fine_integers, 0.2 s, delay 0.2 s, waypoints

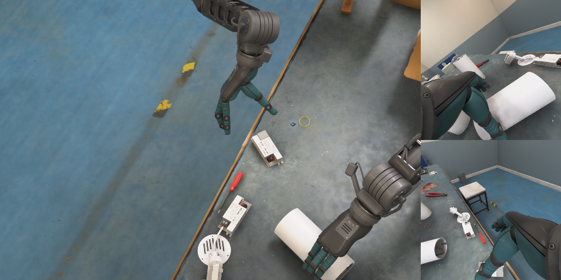R 583 40 169, 18 56 -80, 70 -65 -29, 96, tips 15 -12 123, 21 106 124, 4 106 125, -13 107 122. L 734 338 78, 13 -4 -99, -96 25 -14, 96, tips 15 12 123, 21 -106 124, 4 -106 125, -13 -107 122. Base. Camera 1175 446 1352, -37 -33 -87, -57 82 -8
58334,4010,16873,-24206,-9402,-5407,9600,1499,-1208,12305,2110,10571,12422,398,10639,12530,-1252,10678,12159,73400,33840,7840,-18702,24129,-1710,9600,1506,1202,12308,2109,-10568,12423,400,-10621,12529,-1252,-10689,12155,0,0,0

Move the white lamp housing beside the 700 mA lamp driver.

58376,4025,16910,-24174,-9407,-5463,9600,1492,-1200,12307,2112,10562,12425,393,10631,12533,-1256,10666,12164,73810,33657,4579,-18599,24197,-1718,9600,1506,1202,12308,2109,-10568,12423,400,-10621,12530,-1252,-10689,12155,-2,-4,-6
